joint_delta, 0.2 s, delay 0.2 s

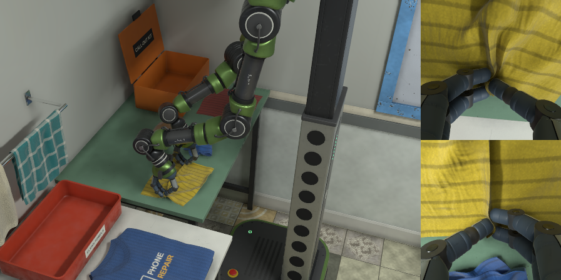R joints -41 25 39 24 -96 37, 382 102 14, 2 0 -100, 100 1 2, 0, tips 0 -6 141, 12 7 143, -12 7 143. L joints 12 3 71 -8 -112 -12, 386 299 16, 2 0 -100, -100 -1 -2, 0, tips 0 6 141, 12 -8 144, -12 -8 144. Torso joints 799. Base. Camera -278 1647 1401, 27 -75 -60, -94 -34 1

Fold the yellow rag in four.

R499494516501492505500t500495502i500504501m500504501 L500500497500502500500t500489496i500511496m500511496 B500500500
